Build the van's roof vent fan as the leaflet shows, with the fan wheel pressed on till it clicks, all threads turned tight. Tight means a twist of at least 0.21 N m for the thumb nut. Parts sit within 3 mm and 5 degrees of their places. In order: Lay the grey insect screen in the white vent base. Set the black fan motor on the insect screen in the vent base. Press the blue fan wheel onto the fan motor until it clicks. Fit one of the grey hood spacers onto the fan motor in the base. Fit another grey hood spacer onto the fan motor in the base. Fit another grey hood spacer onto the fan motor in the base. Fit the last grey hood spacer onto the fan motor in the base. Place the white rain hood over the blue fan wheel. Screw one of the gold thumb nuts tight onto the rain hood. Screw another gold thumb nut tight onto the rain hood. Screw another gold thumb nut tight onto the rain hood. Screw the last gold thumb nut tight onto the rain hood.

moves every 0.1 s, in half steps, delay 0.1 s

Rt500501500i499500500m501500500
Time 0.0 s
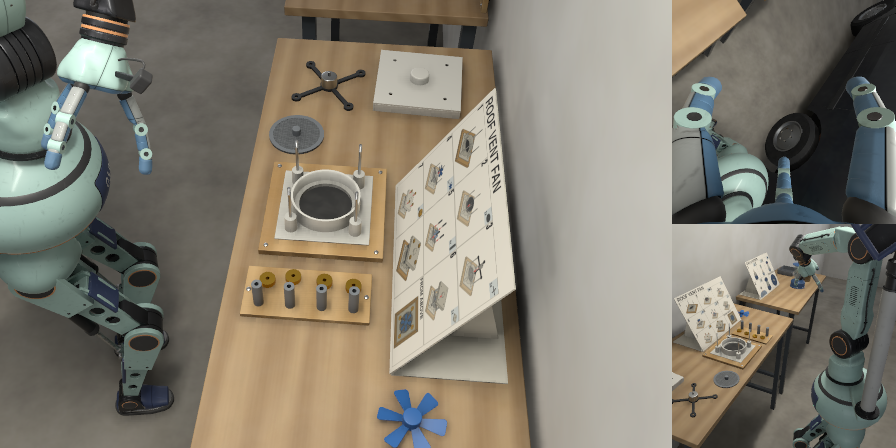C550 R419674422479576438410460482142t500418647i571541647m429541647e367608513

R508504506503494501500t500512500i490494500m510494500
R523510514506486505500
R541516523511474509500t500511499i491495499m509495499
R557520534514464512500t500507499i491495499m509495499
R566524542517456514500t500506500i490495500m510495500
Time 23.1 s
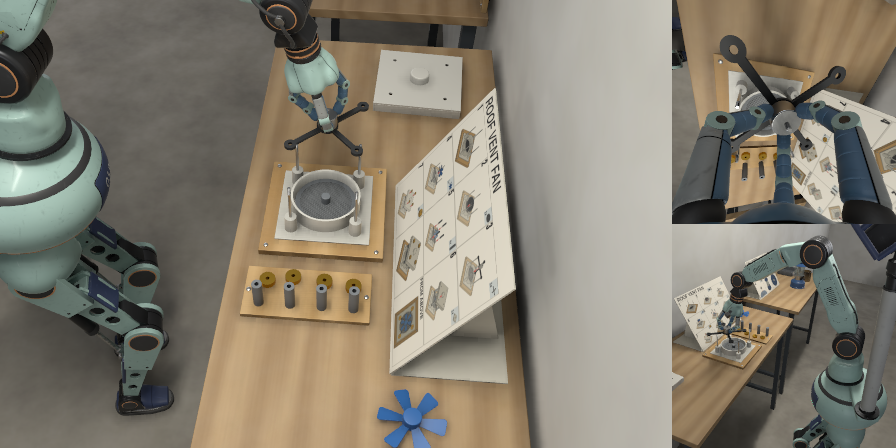C550 R499724497525597506590479462029t500478646i521512646m480511646e409621505

R499514423
R499514450498498501500
R498514473
hold
R499500498500500500500
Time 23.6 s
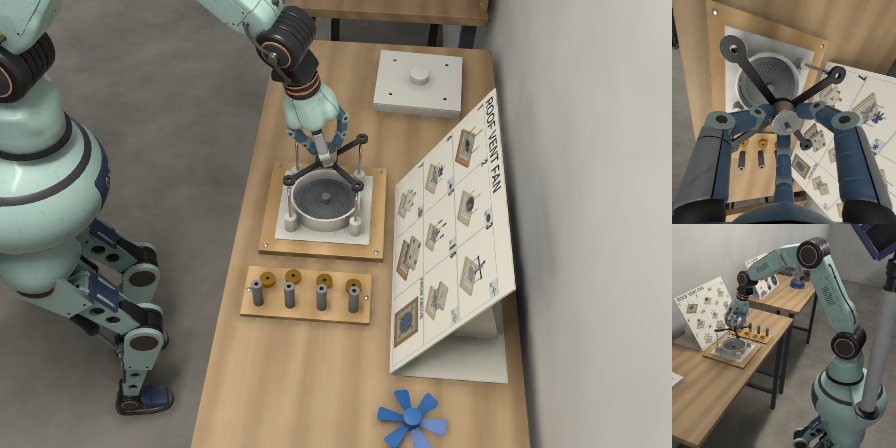C550 R499728481524597505591479464029t500478646i521512646m480511646e412623498

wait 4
Ri473486484m527487484
hold
hold
R500502500
R498506501
R498508501502498499500
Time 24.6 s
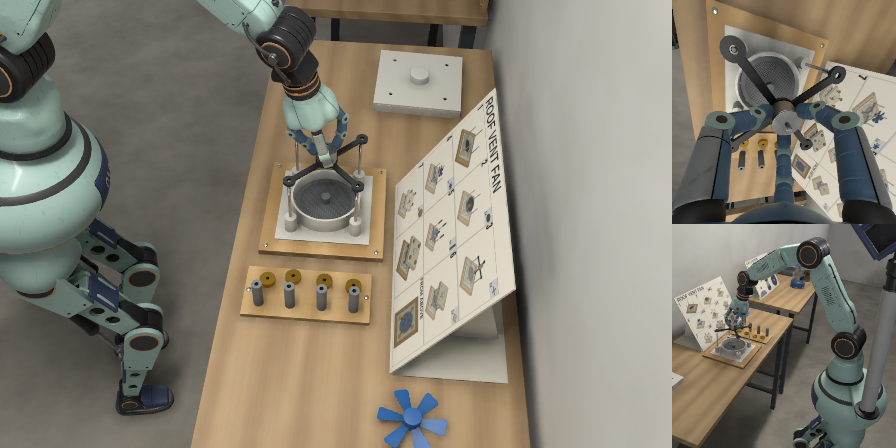C550 R499728481524597506591479465029t500478646i521512646m480511646e412623498

R498510501
R498510501
R500508500
R500508500
R500510500
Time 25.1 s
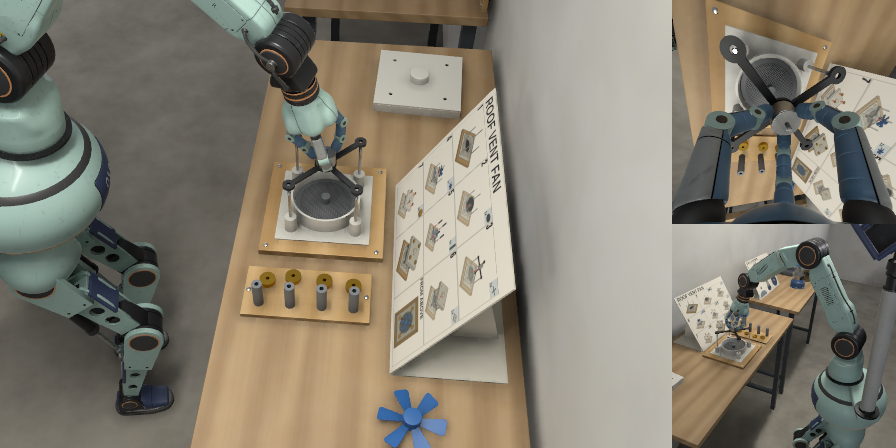C550 R498730482524597507591479465029t500478646i521512646m480511646e413624498

R500510500
R500508500
R500506500
hold
hold
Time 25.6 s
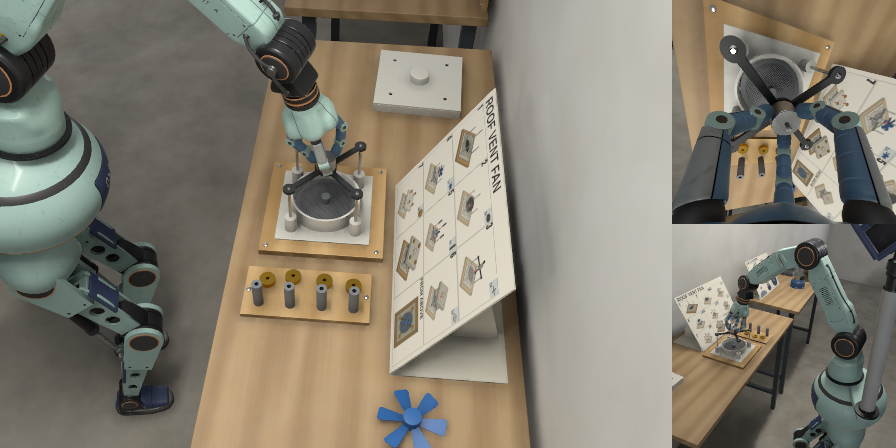C550 R499733481524597507591479465029t500478646i521512646m480511646e414625498

hold
R500514500
R500530500
R498544501
R498550501
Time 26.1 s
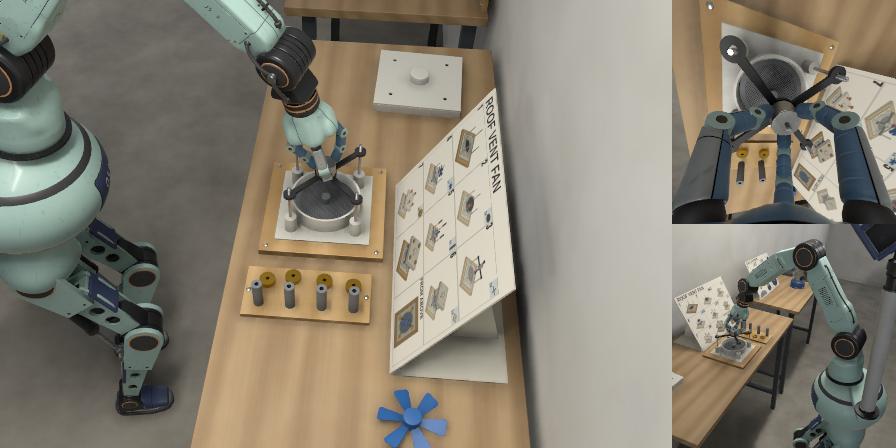C550 R499738481524597507591479465029t500478646i521512646m480511646e416626497

R500550500
R500546500
R500534500
R500520500
R498508501
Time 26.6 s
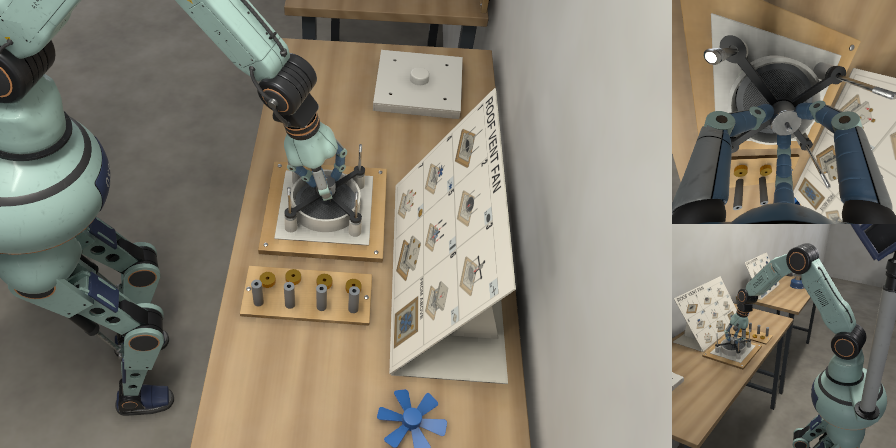C550 R499749481524597506591479465029t500478646i521512646m480511646e422631496

hold
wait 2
R500500500t500510496i485493494m515493494
Rt500501500i499500500m501500500
Rt500498500i502501500m498501500
Rt500496500i503502500m497502500
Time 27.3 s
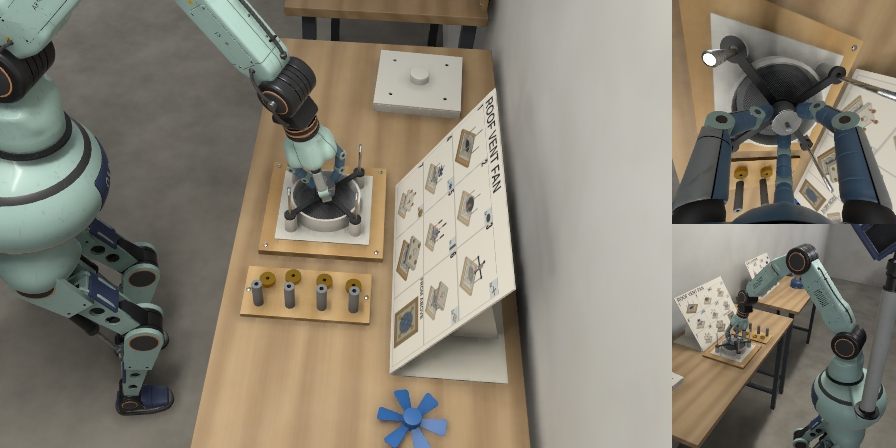C550 R499750481524597506591479465031t500477646i521512647m480512647e422631496

Rt500492499i506503499m493504499
Rt500492500i507504500m493504500
Ri504502500m495503500
Rm498501500
R500490500
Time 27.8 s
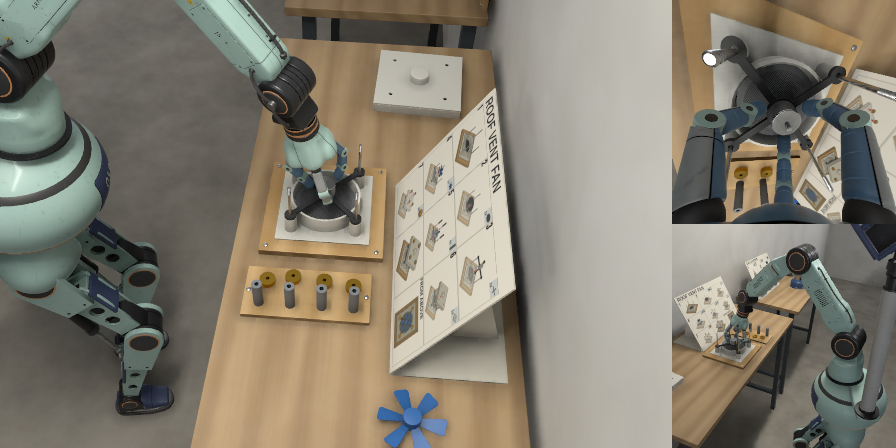C550 R499750481524597506591479465048t500468646i528516646m472516647e422631496

R500472500
R498460486501512497500
R496458459505536494500
R491464440506554492500
R490466430508564491500
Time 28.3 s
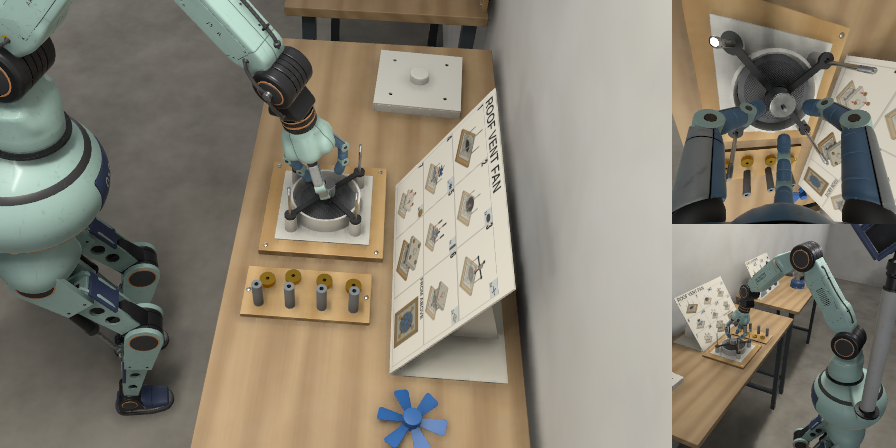C550 R498743478527596505586478454048t500468646i528516646m472516647e418628495

R490472428510568491500
R491478425509570489500
R490490423509570489500
R491500425510568486500
R490508423512568486500
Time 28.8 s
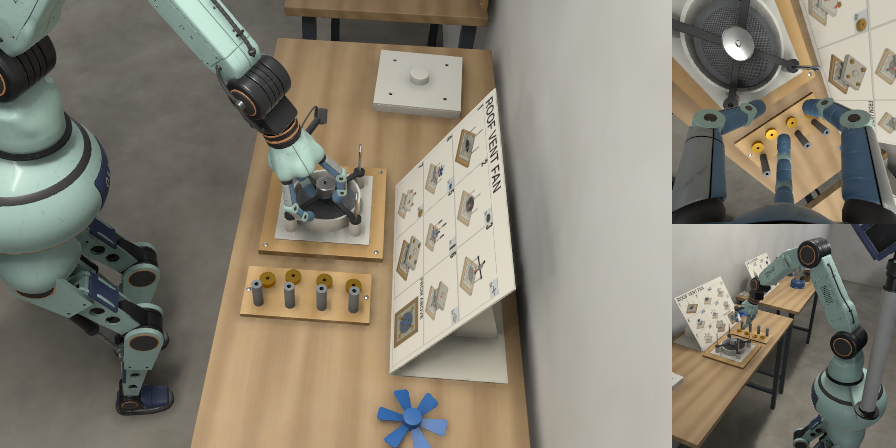C550 R496736457536593493539479410048t500468646i528516646m472516647e412624491

R490510423512568486500
R490510423513568488500
R490508423515568487500
R490508423516566484500
R489510426516566484500
